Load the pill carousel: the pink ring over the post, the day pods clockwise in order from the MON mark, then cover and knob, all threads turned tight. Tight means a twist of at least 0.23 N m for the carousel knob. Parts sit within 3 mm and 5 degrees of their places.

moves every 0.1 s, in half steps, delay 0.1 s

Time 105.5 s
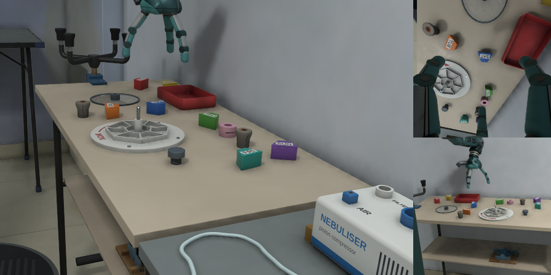C518 R468544545500600500595500530148t500416653i573542653m427542653e424461543

hold
R500502502502490500500t500506500i495497500m505497500
R499504508506474501500t500512500i490494500m510494500
R499506516508454501500i490494500m510494500
R496510524508440499500t500509500i491495500m509495500
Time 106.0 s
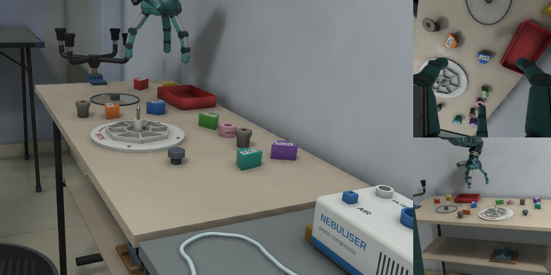C518 R468544547500600503591499543135t500424653i566538653m434538653e424462544

R495512532506432499500t500506500i491495500m509495500
R495514536502432496500t500505500i491495500m509495500
R494514540501434494500t500505500i491495500m509495500
R492516539498434496500t500507500i491495500m509495500
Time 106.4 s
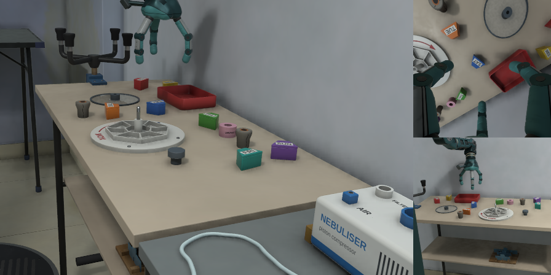C518 R467547554499600506559496581113t500433653i555532653m445532653e418468549

R495516538498434496500t500508500i490495500m510495500
R495516538498434496500t500508500i490494500m510494500
R494516540498434496500t500508500i490494500m510494500
R494516540498434496500t500508500i490494500m510494500
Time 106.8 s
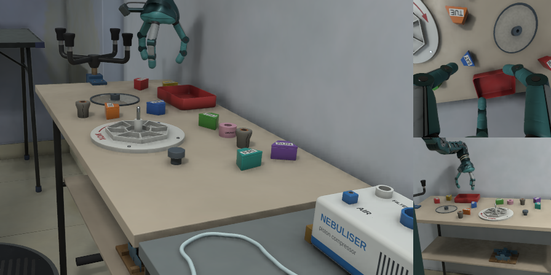C518 R466551563499600504506496600088t500443653i543525653m457525653e408476555

R495516538498434496500t500508500i490494500m510494500
R495516538498434496500t500508500i495497500m505497500
R495516538498436498500t500511500i495497500m505497500
R494516540498436498500t500512500
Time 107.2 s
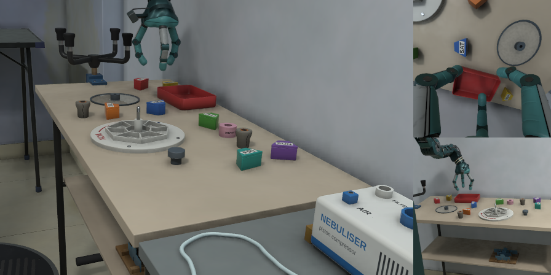C518 R465554570499600503463497593070t500451653i535520653m465520653e401481557

R495516538498434498500t500504499i493496498m507496498
R495516536498436498500t500514496i480488493m520488493
R495512530498448498500t500502500i499499500m501499500
R496508522498464498500t500502500i505503501m495503501
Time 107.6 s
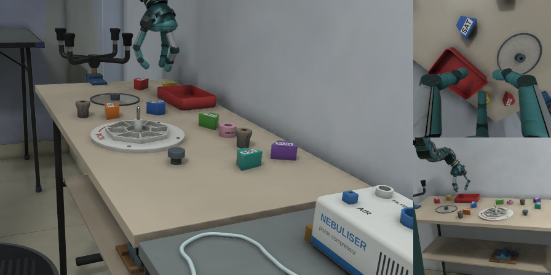C518 R464557578500600500425500566043t500464651i523513650m477513650e395484558

R497506512500480500500t500497502
R500502504
hold
hold
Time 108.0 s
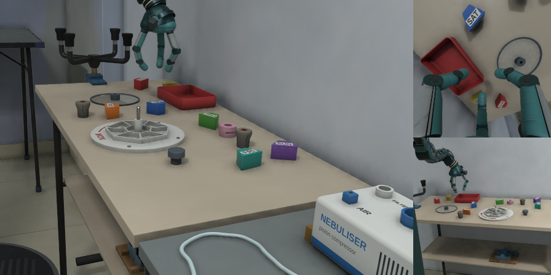C518 R463558580500600500417500555057t500463653i532518652m468518652e393486558

R500500500
B500500496
B500500484
B500500468
R502500496 B500500454
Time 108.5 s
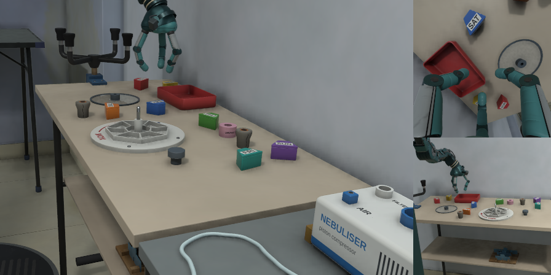C518 R465558575500600500419500559058t500463653i532518652m468519652e394485555

B500500443
B500500434
B500500430
B500500429
